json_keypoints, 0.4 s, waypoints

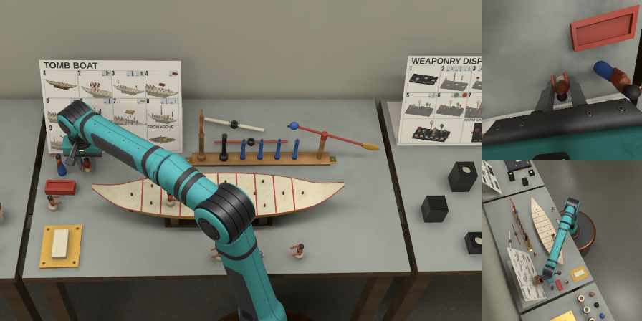R 653 456 35, 0 0 -100, 20 98 0, 28. Camera -588 331 1696, 57 -17 -81, -22 -97 5
{"arm": {"points": [652.7, 455.7, 154.9, 648.1, 432.4, 34.9, 657.7, 479.4, 35.0]}}

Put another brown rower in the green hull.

{"arm": {"points": [633.8, 432.9, 187.6, 634.2, 422.9, 67.6, 633.5, 442.8, 67.6]}}
